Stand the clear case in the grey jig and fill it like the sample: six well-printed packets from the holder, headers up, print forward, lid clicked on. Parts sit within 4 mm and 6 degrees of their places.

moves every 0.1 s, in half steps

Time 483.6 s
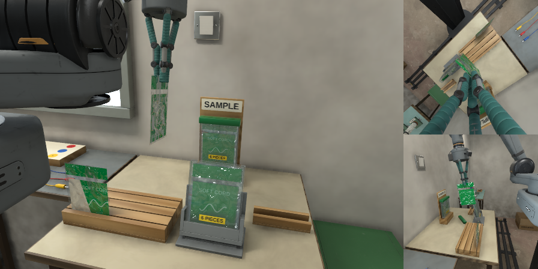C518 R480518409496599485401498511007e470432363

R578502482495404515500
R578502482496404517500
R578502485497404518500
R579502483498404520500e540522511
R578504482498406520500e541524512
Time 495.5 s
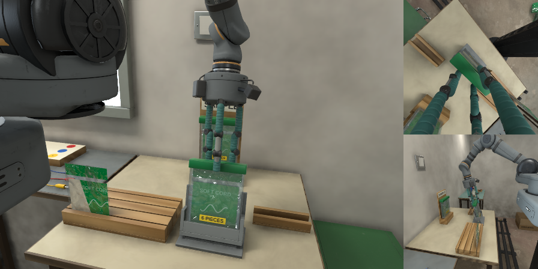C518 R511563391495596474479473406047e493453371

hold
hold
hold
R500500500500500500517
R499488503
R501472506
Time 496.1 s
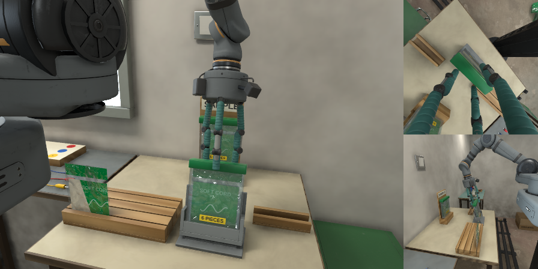C518 R511561391495596474479474406067e493453371

R502446515
R504424521
R503414524
R502416522498500501500
R502434518
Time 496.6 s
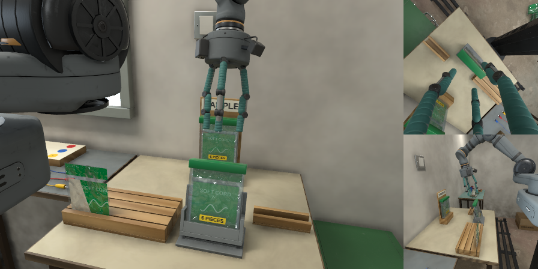C518 R513541397495597474479474406075e490445369

R502458511
R503480505
hold
hold
hold
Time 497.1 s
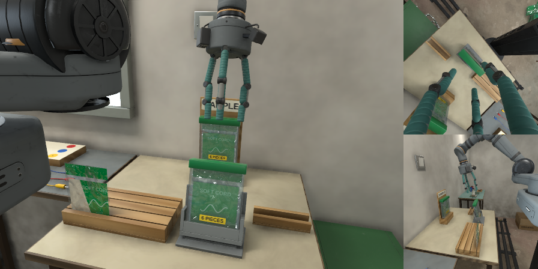C518 R513537398495596474479473406075e489444370

hold
hold
hold
hold
hold
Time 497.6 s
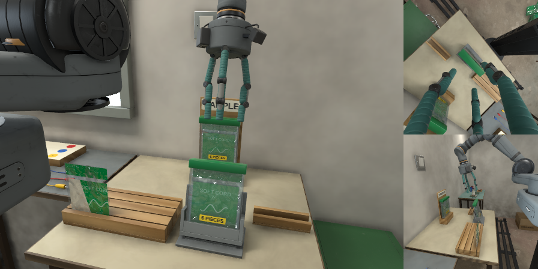C518 R513537398495596474479473406075e489444370

done
